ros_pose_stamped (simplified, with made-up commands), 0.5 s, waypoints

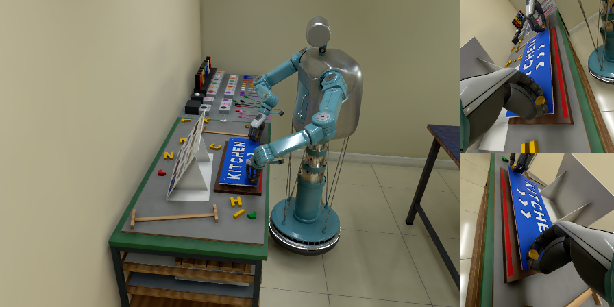R 376 82 898, 2 2 -100, 79 61 2, 20, tips 13 29 124, 24 64 125, 6 63 124. L 449 468 897, 2 -3 -100, -29 96 -4, 19, tips 16 -30 124, 24 -64 125, 6 -65 125. Base. Camera 686 1811 1820, -8 -86 -50, -100 8 2
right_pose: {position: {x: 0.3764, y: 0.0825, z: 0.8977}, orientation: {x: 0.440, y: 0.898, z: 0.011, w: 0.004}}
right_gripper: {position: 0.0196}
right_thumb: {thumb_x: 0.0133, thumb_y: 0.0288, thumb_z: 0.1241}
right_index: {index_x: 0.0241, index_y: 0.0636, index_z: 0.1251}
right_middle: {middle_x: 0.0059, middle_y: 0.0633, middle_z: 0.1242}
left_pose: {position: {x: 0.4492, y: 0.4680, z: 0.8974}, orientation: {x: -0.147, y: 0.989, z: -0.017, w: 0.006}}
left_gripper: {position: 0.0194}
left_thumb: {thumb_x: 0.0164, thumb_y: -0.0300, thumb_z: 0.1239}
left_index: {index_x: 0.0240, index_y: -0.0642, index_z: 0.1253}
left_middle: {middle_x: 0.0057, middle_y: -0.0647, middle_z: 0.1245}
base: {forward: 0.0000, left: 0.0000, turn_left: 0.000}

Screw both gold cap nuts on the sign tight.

right_pose: {position: {x: 0.3770, y: 0.0850, z: 0.8976}, orientation: {x: 0.820, y: 0.572, z: 0.006, w: 0.009}}
right_gripper: {position: 0.0045}
right_thumb: {thumb_x: 0.0182, thumb_y: 0.0440, thumb_z: 0.1200}
right_index: {index_x: 0.0229, index_y: 0.0578, index_z: 0.1233}
right_middle: {middle_x: 0.0056, middle_y: 0.0598, middle_z: 0.1232}
left_pose: {position: {x: 0.4494, y: 0.4669, z: 0.8985}, orientation: {x: 0.098, y: 0.995, z: -0.018, w: -0.002}}
left_gripper: {position: 0.0046}
left_thumb: {thumb_x: 0.0154, thumb_y: -0.0438, thumb_z: 0.1200}
left_index: {index_x: 0.0229, index_y: -0.0577, index_z: 0.1231}
left_middle: {middle_x: 0.0056, middle_y: -0.0578, middle_z: 0.1218}
